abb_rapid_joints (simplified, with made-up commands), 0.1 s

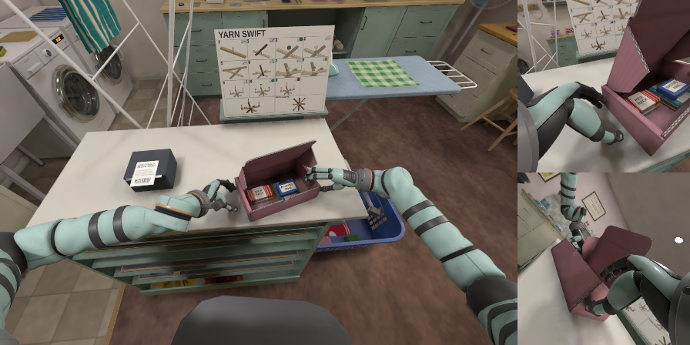R joints 26 38 -23 81 147 -71 -73, 476 -135 51, 17 71 -68, 6 69 73, 50, tips 12 8 104, 17 71 105, 3 71 105. L joints 34 54 -58 127 28 -67 130, 422 98 40, 15 -60 -79, -97 -24 0, 55, tips 12 -5 105, 18 -73 105, 3 -73 105. Torso joints 289. Base. Camera 113 4 552, 62 4 -78, 6 -100 0
T_ROB_R: MoveAbsJ [26.3,38.4,-23.4,81.1,146.7,-70.9,-73.2], v10, fine, tool0;
T_ROB_R: g_MoveTo 50.3;
T_ROB_R: Set_thumb [12.4,7.9,104.1];
T_ROB_R: Set_index [17.3,70.8,105.3];
T_ROB_R: Set_middle [3.3,71.0,105.4];
T_ROB_L: MoveAbsJ [33.7,54.5,-57.8,127.2,28.2,-66.9,130.0], v10, fine, tool0;
T_ROB_L: g_MoveTo 55.2;
T_ROB_L: Set_thumb [12.4,-5.5,104.6];
T_ROB_L: Set_index [17.8,-73.3,105.2];
T_ROB_L: Set_middle [3.5,-73.3,105.1];
Set_torso [289.3];
Set_base [0.0,0.0,0.0];

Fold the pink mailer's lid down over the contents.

T_ROB_R: MoveAbsJ [23.4,37.5,-21.6,84.0,145.0,-68.1,-75.8], v150, fine, tool0;
T_ROB_R: g_MoveTo 50.1;
T_ROB_R: Set_thumb [12.6,7.6,104.1];
T_ROB_R: Set_index [17.3,70.6,105.3];
T_ROB_R: Set_middle [3.2,71.7,105.4];
T_ROB_L: MoveAbsJ [35.5,55.5,-58.5,125.4,29.4,-62.3,126.7], v80, fine, tool0;
T_ROB_L: Set_thumb [12.4,-5.1,104.6];
T_ROB_L: Set_index [17.8,-73.0,105.3];
T_ROB_L: Set_middle [3.6,-73.5,105.1];
Set_base [0.1,-0.1,0.0];
